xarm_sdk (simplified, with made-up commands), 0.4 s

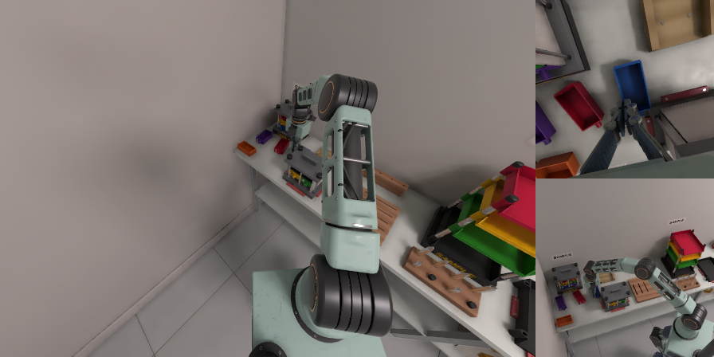R 665 -42 23, 0 -1 -100, -73 -68 0, 1. Base. Camera -4 131 647, 63 -3 -78, -6 -100 0
arm.set_servo_cartesian([665.4, -41.6, 22.9, 179.8, -0.3, -46.8])
arm.set_gripper_position(8)
base.move(0.0, 0.0, 0.0)

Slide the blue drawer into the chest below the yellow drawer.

arm.set_servo_cartesian([667.3, -5.2, 52.1, 179.8, -0.4, -46.8])
arm.set_gripper_position(0)
base.move(0.1, 0.0, 0.0)
